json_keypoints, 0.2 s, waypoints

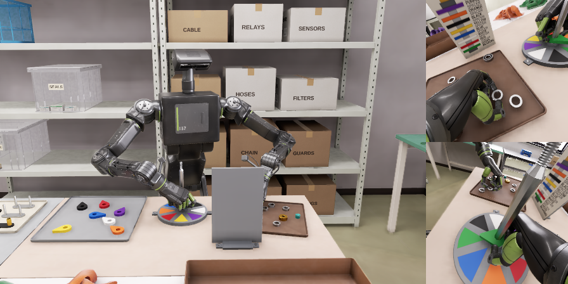R 450 -113 26, -32 19 -93, 50 87 1, 23, tips 17 21 106, 17 73 108, 6 45 63, -10 43 56, -22 42 51. L 476 141 4, -17 -34 -93, -89 46 -1, 13, tips 17 -27 107, 18 -65 108, 6 -45 62, -10 -43 56, -22 -41 51. Base. Camera 1701 -311 642, -93 24 -26, 25 97 0
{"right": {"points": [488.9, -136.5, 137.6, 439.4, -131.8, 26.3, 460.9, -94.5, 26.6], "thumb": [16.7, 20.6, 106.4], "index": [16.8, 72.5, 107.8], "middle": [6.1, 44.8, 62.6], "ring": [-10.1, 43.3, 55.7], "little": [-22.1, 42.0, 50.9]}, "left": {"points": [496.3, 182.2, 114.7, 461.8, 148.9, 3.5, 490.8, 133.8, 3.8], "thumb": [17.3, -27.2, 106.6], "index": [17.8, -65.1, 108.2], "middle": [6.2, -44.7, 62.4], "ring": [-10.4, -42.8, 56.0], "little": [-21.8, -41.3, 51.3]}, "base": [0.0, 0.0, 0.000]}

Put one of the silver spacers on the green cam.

{"right": {"points": [488.0, -138.1, 137.5, 438.4, -133.4, 26.2, 460.3, -95.3, 26.7], "thumb": [16.7, 18.6, 106.4], "index": [16.8, 74.5, 107.8], "middle": [6.0, 44.8, 62.5], "ring": [-10.2, 43.5, 55.4], "little": [-21.7, 42.0, 50.9]}, "left": {"points": [496.6, 180.3, 129.6, 467.8, 144.1, 18.4, 485.6, 134.9, 18.6], "thumb": [17.3, -34.3, 103.2], "index": [18.6, -55.6, 104.4], "middle": [6.2, -44.3, 62.7], "ring": [-10.5, -42.5, 56.0], "little": [-21.0, -40.4, 51.2]}, "base": [-0.1, -0.1, 0.000]}
